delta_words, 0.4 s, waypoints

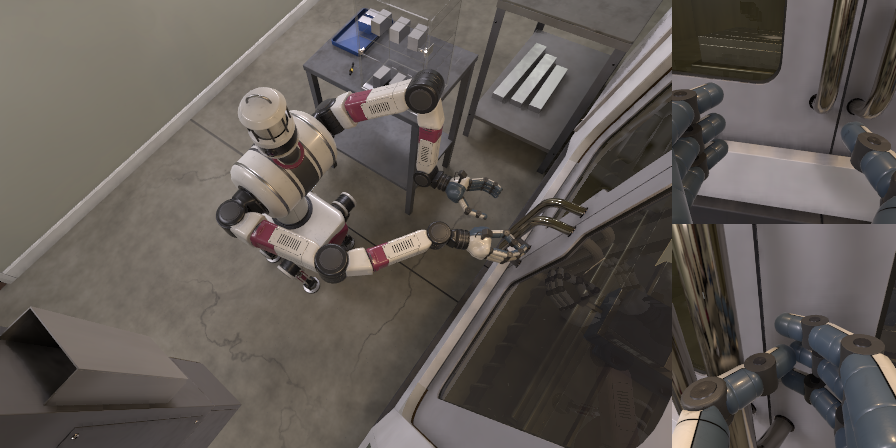R 390 1064 391, 98 10 -18, -18 0 -98, 0, tips 0 -1 140, 23 3 146, 0 11 148, -23 3 146. L 363 1161 592, 84 3 -54, -54 0 -84, 85, tips 0 52 145, 23 -51 147, 0 -51 147, -23 -50 147. Camera 2054, -12 90 42, 99 13 0

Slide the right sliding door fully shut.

R left 53 up 16 near 8 tipaway 1 cw 5 tipleft 2t500498501i500498499m500493498r500498499 L down 1 away 1 tipaway 0 open 1t500500500i500500500m500501500r500500500
